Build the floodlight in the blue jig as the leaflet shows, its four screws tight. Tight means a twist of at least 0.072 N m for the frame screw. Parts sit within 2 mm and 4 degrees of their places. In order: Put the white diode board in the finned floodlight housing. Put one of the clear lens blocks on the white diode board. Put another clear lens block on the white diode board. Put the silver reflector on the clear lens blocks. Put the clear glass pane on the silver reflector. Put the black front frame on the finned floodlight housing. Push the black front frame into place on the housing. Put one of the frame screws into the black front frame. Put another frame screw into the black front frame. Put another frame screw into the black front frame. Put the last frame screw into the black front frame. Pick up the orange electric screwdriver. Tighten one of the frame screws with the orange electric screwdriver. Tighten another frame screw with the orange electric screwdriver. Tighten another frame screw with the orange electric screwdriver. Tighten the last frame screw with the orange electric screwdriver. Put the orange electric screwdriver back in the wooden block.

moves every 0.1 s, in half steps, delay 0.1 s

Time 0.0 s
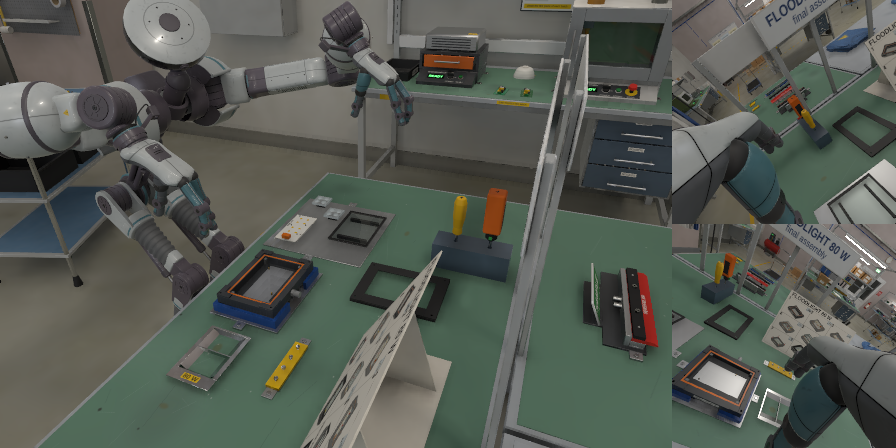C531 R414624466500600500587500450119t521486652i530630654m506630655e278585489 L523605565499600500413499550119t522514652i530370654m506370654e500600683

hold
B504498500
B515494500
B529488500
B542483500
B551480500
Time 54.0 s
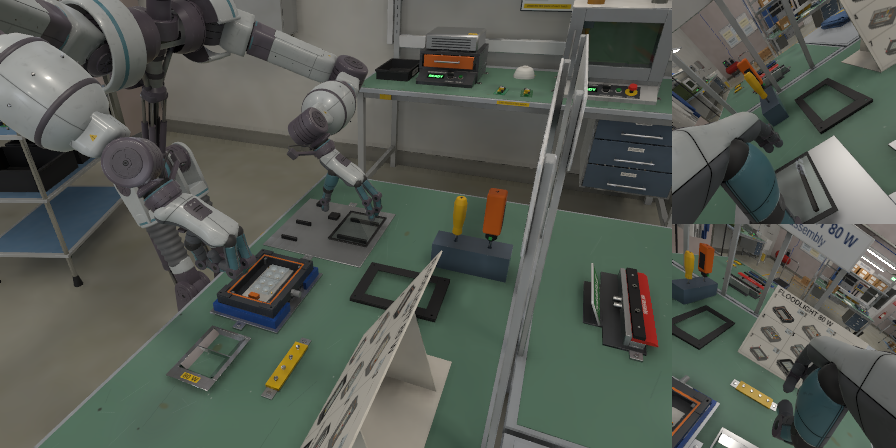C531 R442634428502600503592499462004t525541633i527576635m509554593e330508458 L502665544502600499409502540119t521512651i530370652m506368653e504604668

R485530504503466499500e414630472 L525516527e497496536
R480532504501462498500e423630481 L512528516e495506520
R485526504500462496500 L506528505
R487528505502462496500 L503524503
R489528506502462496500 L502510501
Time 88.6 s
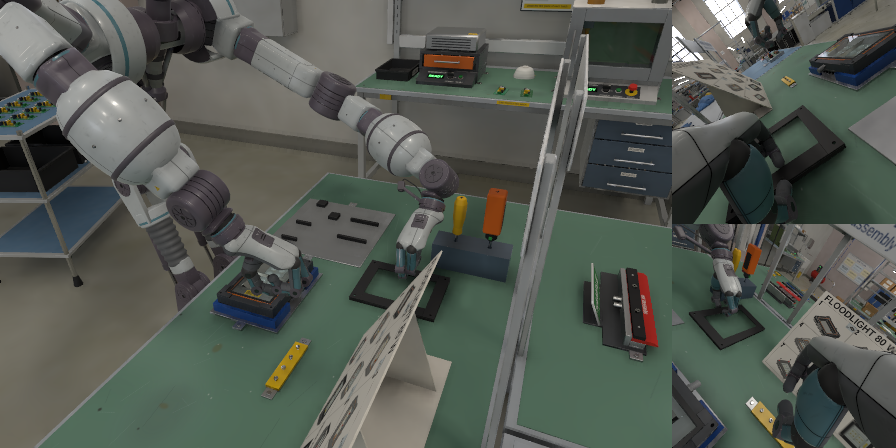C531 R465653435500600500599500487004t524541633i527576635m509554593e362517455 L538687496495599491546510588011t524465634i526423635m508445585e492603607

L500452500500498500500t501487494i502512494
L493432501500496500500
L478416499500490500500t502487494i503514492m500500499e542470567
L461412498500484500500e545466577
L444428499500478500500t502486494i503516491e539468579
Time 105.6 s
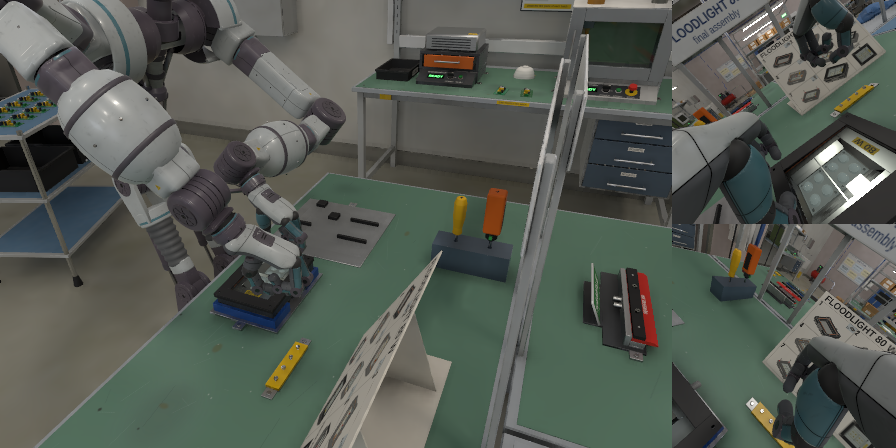C531 R465653436500600500599500487004t524541633i527576635m509554593e362517455 L459668497515598490417518552033t523479637i524405639m509446593e482627619

L402498474499492497500e441520432
L422496478501494498500e450512445
L447498485501496498500e464506462
L473502492
hold
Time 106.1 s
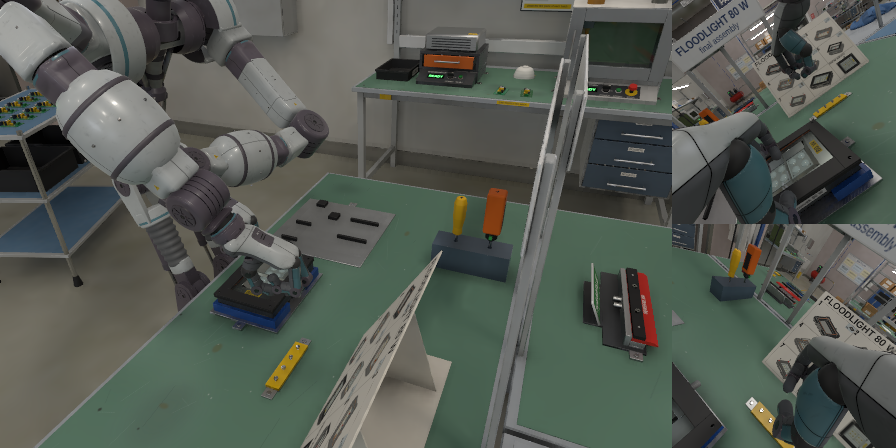C531 R465653435500600500599500487004t524541633i527576635m509554593e362517455 L437667491518598491414520547032t524478637i524405639m509446593e469631603

hold
hold
L515498505
L533494510500502500500
L558490517501506503500
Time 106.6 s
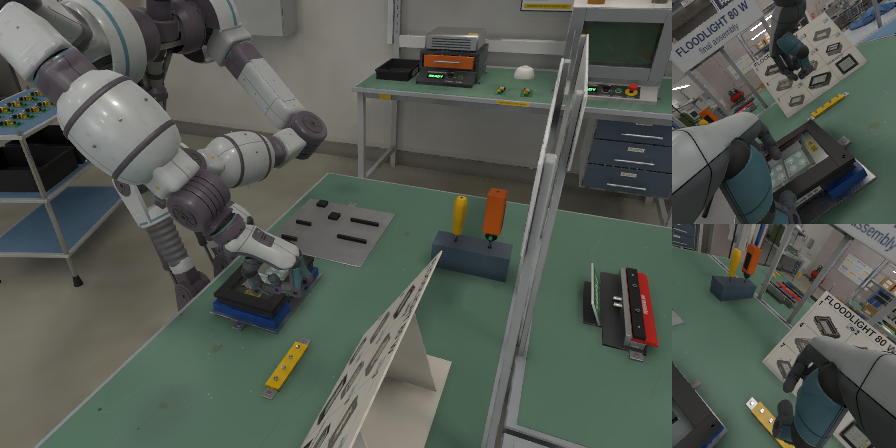C531 R465653435500600500599500487004t524541633i527576635m509554593e362517455 L437667491518598491414520547032t524479637i524405639m509446593e469631603

L576488521501508503500e552480550
L588486524501508503500e558474557
L589486522499508502500e555474558
L577488519499506502500e544478553
L561492516502504501500
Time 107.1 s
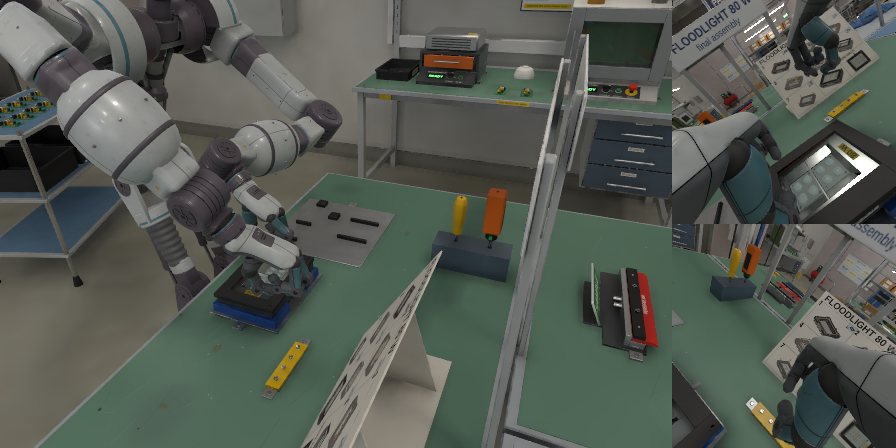C531 R465653435500600500599500487004t524541633i527576635m509554593e362517455 L456664496516598490417519552032t524479637i524405639m509446593e482626616

L539504511
L521518507500502500500
L510516502
hold
hold
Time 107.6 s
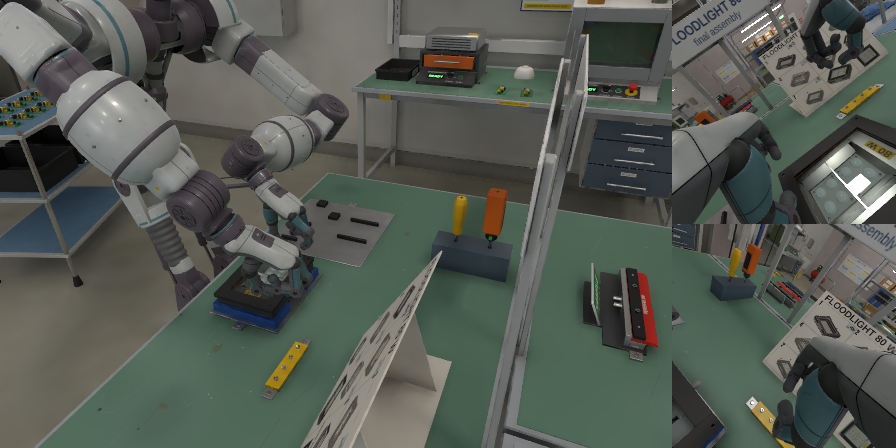C531 R465653435500600500599500487004t524541633i527576635m509554593e362517455 L466665499515598491418518555032t524478637i524405639m509446593e486625623

hold
hold
L500506500
L502510501
L502512501
L503510499
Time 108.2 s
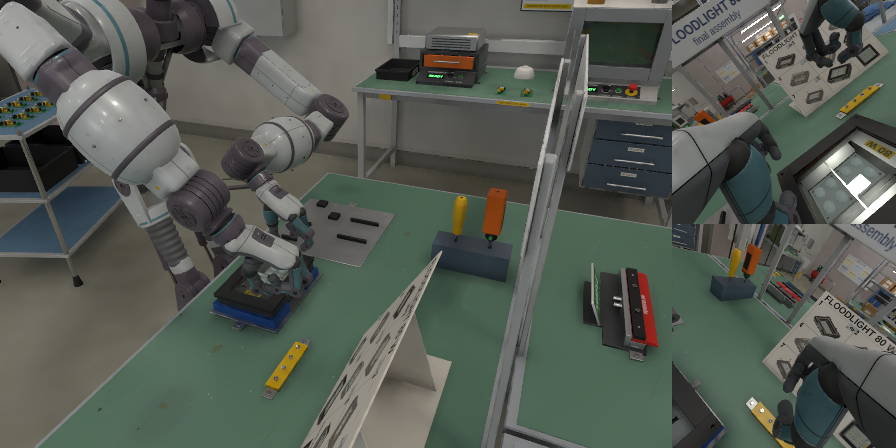C531 R465653435500600500599500487004t524541633i527576635m509554593e362517455 L466666499515598490418518554032t524479637i524405639m509446593e486625623

L503510499
L503510499
L502512501
L502512501
L502508501
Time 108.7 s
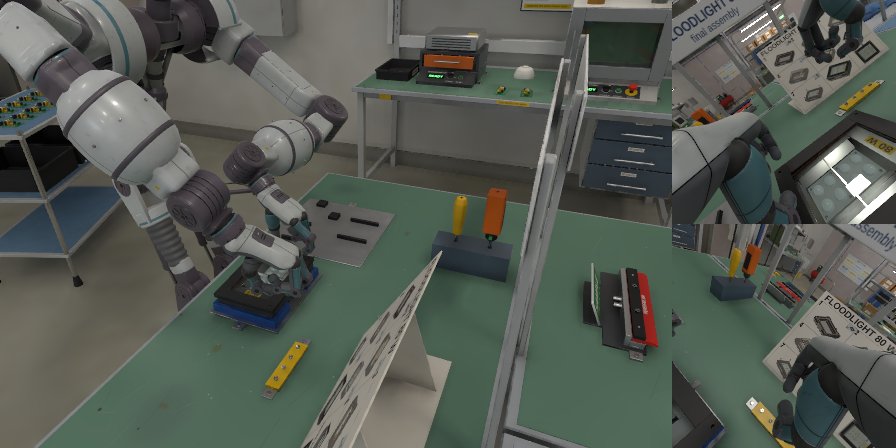C531 R465653435500600500599500487004t524541633i527576635m509554593e362517455 L467669499515598490418518554032t524478637i524405639m509446593e485626624

L500504500
L500504500e503496499
L500506500e503496499
hold
L500504500
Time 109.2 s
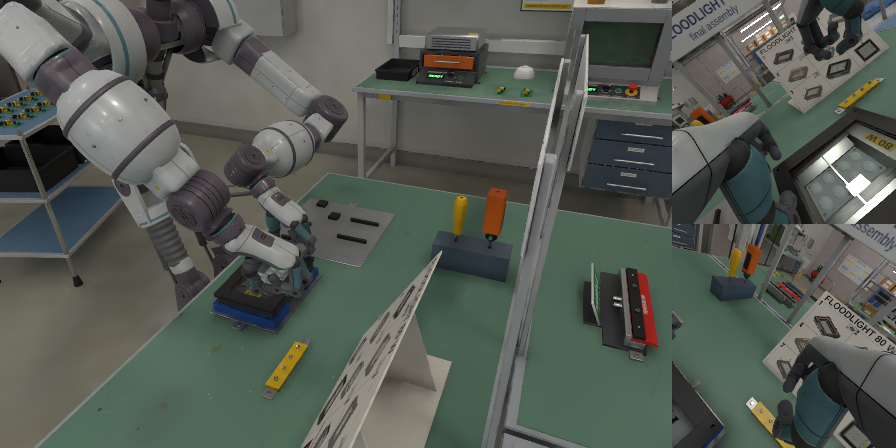C531 R465653435500600500599500487004t524541633i527576635m509554593e362517455 L467671499516598490418518554032t524478637i524405639m509446593e485626624

L500504500
L500506500
hold
L500500500
hold
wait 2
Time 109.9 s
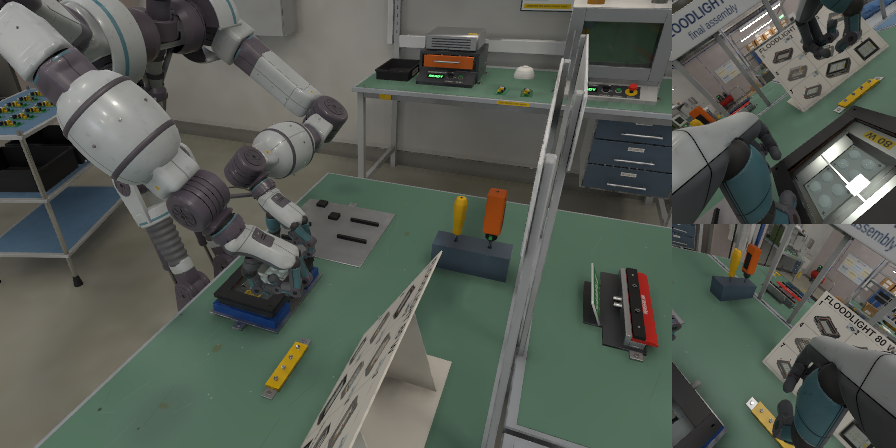C531 R465653435500600500599500487004t524541633i527576635m509554593e362517455 L467671499515598490418518554032t524478637i524405639m509446593e485627624

hold
hold
hold
L500502500
L500504500
hold
L500500500
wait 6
L502502501
L504504502
L503504503
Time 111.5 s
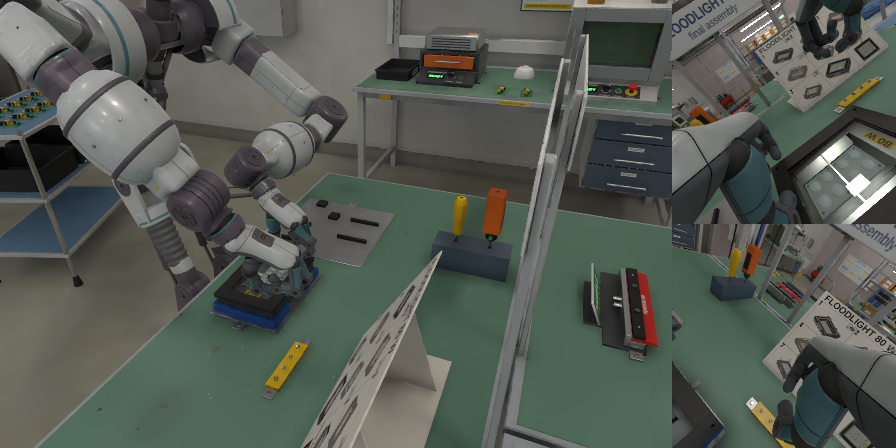C531 R465653435500600500599500487004t524541633i527576635m509554593e362517455 L467672499515598490418518554032t524478636i524405639m509446593e485627624

L503504503
L503504503t499501501
L502504505
L502504505
L503502503
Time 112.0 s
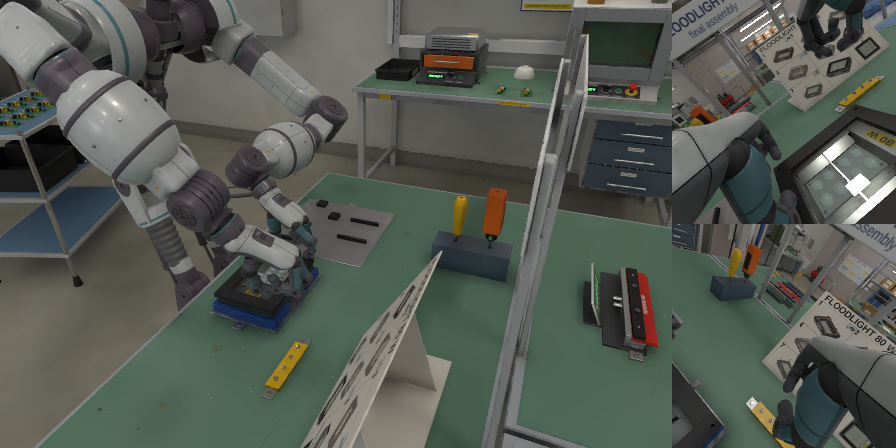C531 R465653435500600500599500487004t524541633i527576635m509554593e362517455 L467672500515598491418518554032t524478637i524405639m509446593e485627625

hold
L500504500
hold
L500504500
L503504499
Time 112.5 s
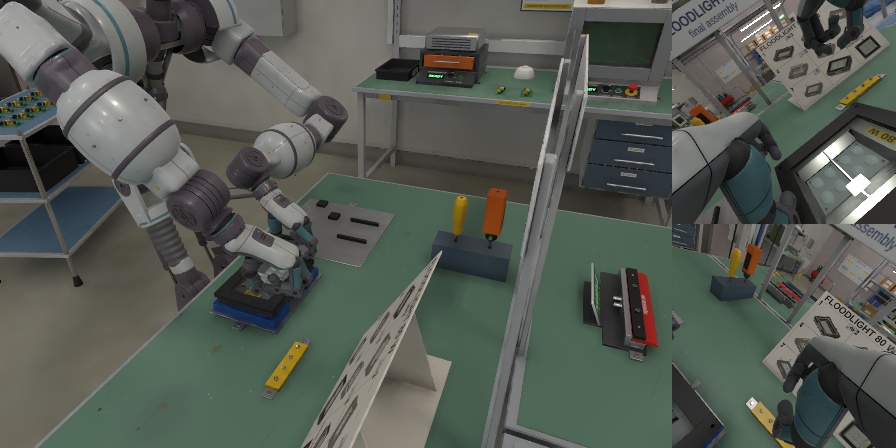C531 R465653435500600500599500487004t524541633i527576635m509554593e362517455 L468673500515598490418518554032t523479637i524405639m509446593e485627626

hold
L500502500
Lt500500499
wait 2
L500492500
L498482499
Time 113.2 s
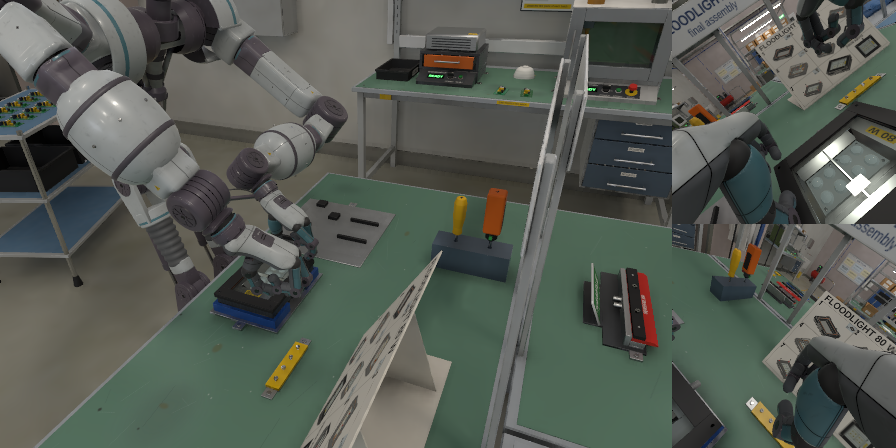C531 R465653435500600500599500487004t524541633i527576635m509554593e362517455 L468673500515598490418518554032t523478636i524405639m509446593e485627626

L492472499
L483470494500498500500
L461478489500496500500e489500471
L440490482500496500500e475508458
L421498476498494499500e461516445
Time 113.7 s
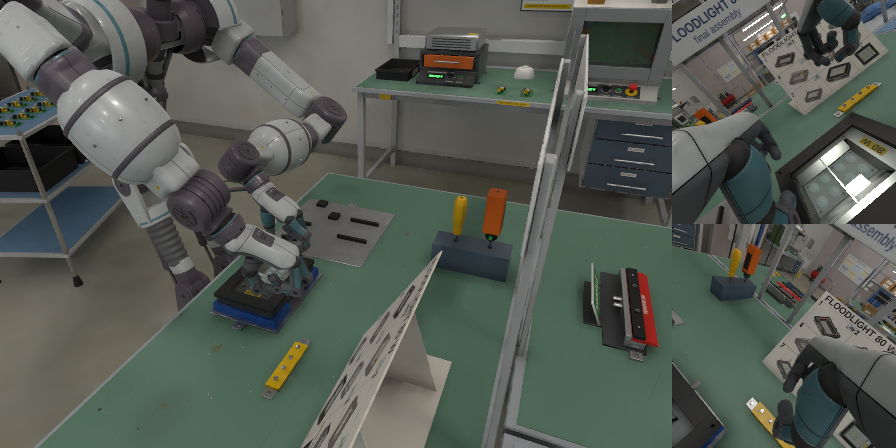C531 R465653436500600500599500487004t524541633i527576635m509554593e362517455 L462667498515598490417518553032t523478636i524405639m509446593e484627623

L409500473498492499500e450520436
L407498474501492498500e446520434
L417496476501494498500e446516439
L435498480500494500500e457510454
L456500487500496500500
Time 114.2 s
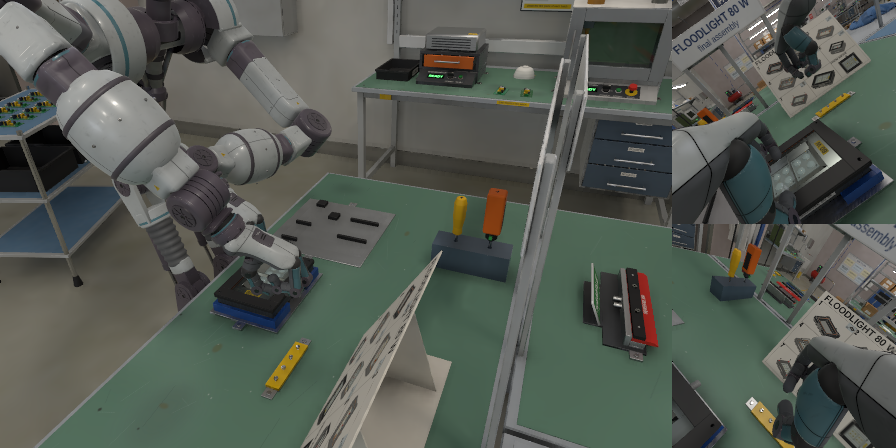C531 R465653435500600500599500487004t524541633i527576635m509554593e362517455 L440667492517598490414519548032t523478636i524405639m509446593e472631607

L476498494
hold
hold
hold
Lt501501502i500499502m500500501
Lt501506509i501491510m499498514
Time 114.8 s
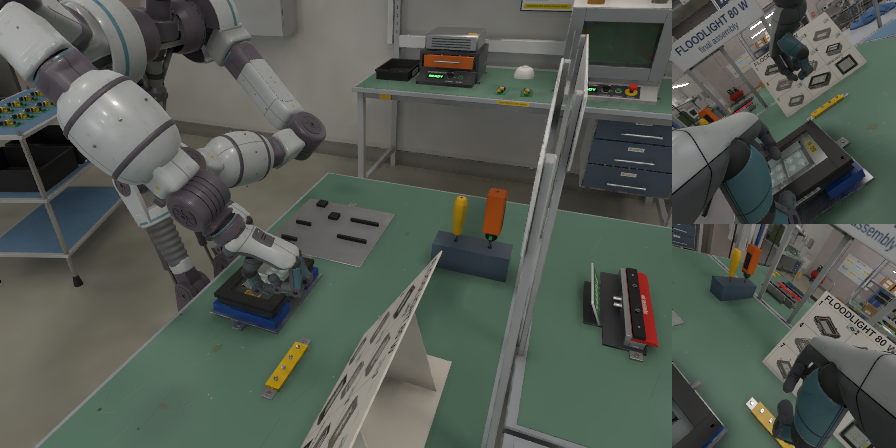C531 R465653435500600500599500487004t524541633i527576635m509554593e362517455 L436666490517598491414519547032t523478636i524405639m509446593e468632603

Lt503518515i503478515m498488538
Lt499528513i507472511m499453555
Lt498526506i507481505m501429543
Lt499515501i507493501m502449521
Lt498505500i504496500m502471502
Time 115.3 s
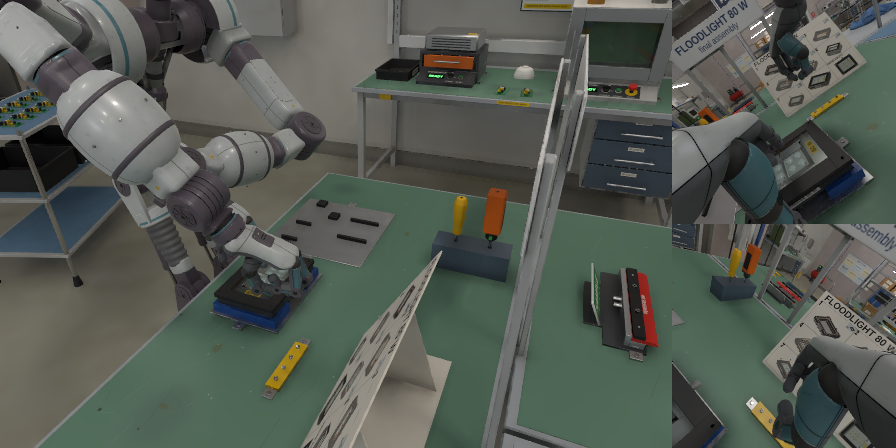C531 R465653435500600500599500487004t524541633i527576635m509554593e362517455 L436666490517598491414519547108t523509653i531373654m508389655e468632603

Lt498503499m501487499
hold
hold
R505516498 L511488500t500495501i500504500m500506500
R513534495 L526474501t500491501i500507500m500510500
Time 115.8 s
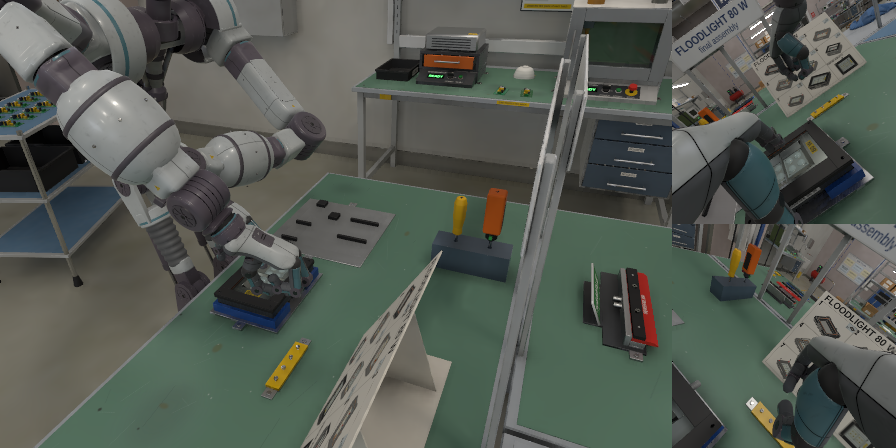C531 R465653435500600500599500487004t524541633i527576635m509554593e362517455 L436666490517598491414519547119t521514652i534372654m509370654e468632603

R522556490 L554468502499498502500t500488501i500508500m500512500
R528572486 L577470504501498503500t500489500i500507499m500511500e541476525
R529582484 L593470507503498503500t500489500i500507499m500511500e550472531
R528580486 L601468505503500503500t500490500i500509499m500511500e550470535
R518566493 L604468507500500504500t500489500i500510500m500511500e546472538
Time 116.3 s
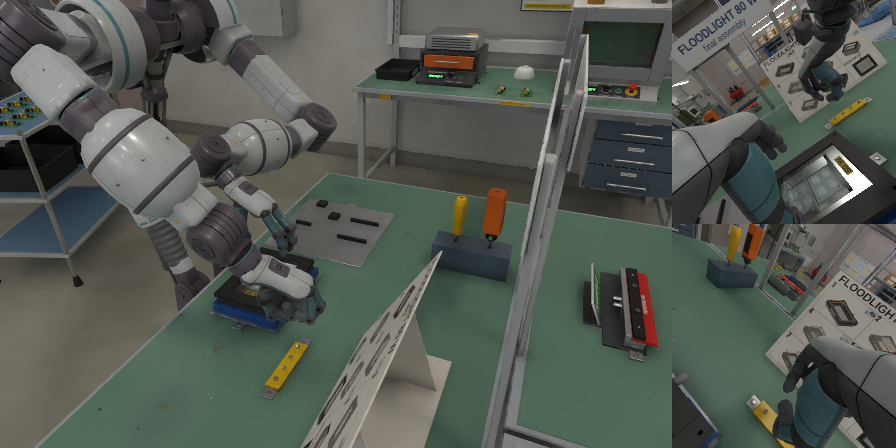C531 R471670433499600500599501487004t524541633i527576635m509554593e369531453 L454658491515598492413517546088t521496653i533387655m509389654e476627607

R508546497 L604466507500498504500t500489500i500510500m500511500e545468537
R503522499 L603466509t500489500i500510500m500510500e542468534
L602468508501498503500t500491500i500511500m500505500e538468532
L602470508501498503500t500498500i500505500m500505500e535470529
L604468507501498503500t500498500i500504500e533468528
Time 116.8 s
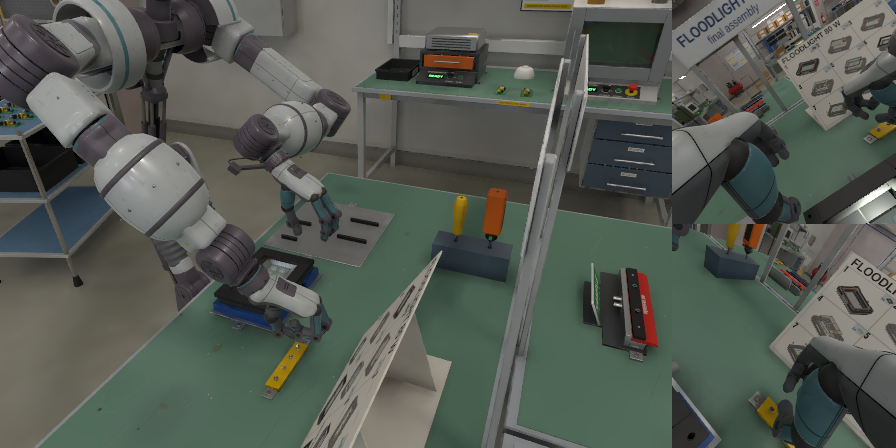C531 R473678432500600500599500487004t524541633i527576635m509554593e372541452 L481650494512599493412514545057t521480653i533403655m509403654e487619617

L604468507501500503500m500502500e531468525
L604466507501500503500t501489499i500506500m500505499e529468524
L602468506501498503500t500499500i500501500m501500500e526468520
L602470506501498503500m500499500e523468517
L602466506501498503500e522466514
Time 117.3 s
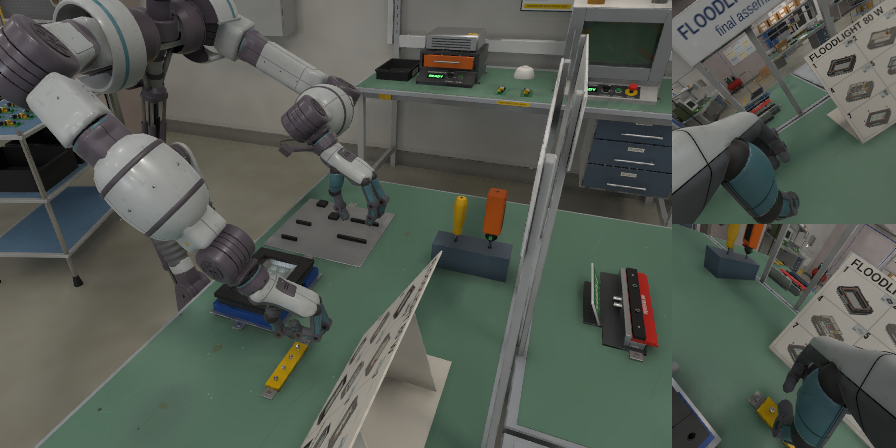C531 R473678432500600500599500487004t524541633i527576635m509554593e371541452 L508641496509599495411510544048t522476653i533407655m509407654e495610623

L604468507501498503500e521466512
L604468507501498503500e518466508
L602468506501498503500e516466503
L602466506501500503500e515464500
L602470508501500503500e514464498
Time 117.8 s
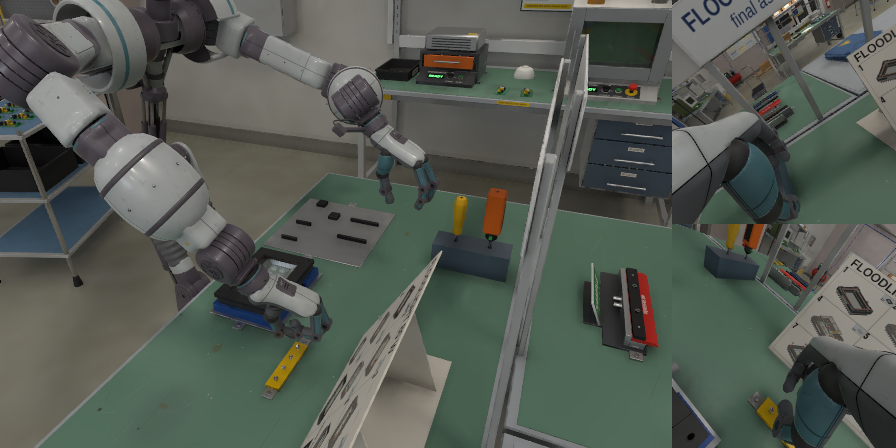C531 R473678432500600500599500487004t524541633i527576635m509554593e371541452 L536632498505600497410506543052t521478653i533406655m509406654e501601625

L604468507501498503500e512462492
L604468507e510460487
L602468506499498502500
L602466506501498503500
L602470506
